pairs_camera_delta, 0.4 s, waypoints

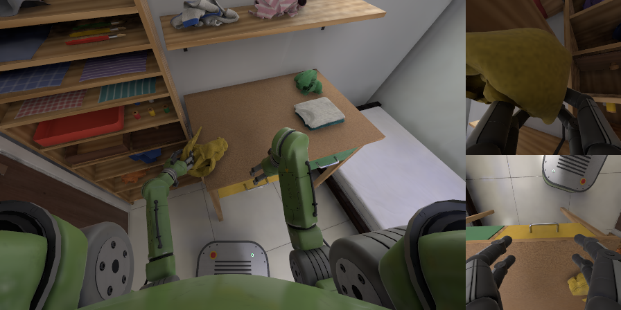R 140 77 670, -4 41 91, -96 25 -15, 100, tips 18 -58 147, 18 58 147, -18 57 147, -18 -58 147. L -214 0 793, 21 -49 84, -97 -21 12, 2, tips 19 10 146, 18 -8 145, -18 -7 147, -18 11 148. Base. Head 0 57. Camera 1523, 0 -53 -85

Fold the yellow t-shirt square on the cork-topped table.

R: position x=+0 y=+1 z=-3 rotation rx=+0.2 ry=+0.0 rz=+0.0 grip=+1 thumb thumb_x=+0 thumb_y=+1 thumb_z=+0 index index_x=+0 index_y=+0 index_z=+0 middle middle_x=+0 middle_y=+0 middle_z=+0 ring ring_x=+0 ring_y=+0 ring_z=+0 | L: position x=-8 y=+19 z=-16 rotation rx=+0.8 ry=+0.4 rz=-0.2 grip=-2 thumb thumb_x=+0 thumb_y=-24 thumb_z=-13 index index_x=+0 index_y=+34 index_z=-21 middle middle_x=+0 middle_y=+34 middle_z=-24 ring ring_x=+0 ring_y=-36 ring_z=-25 | base forward=+0 left=+0 turn_left=+0.0
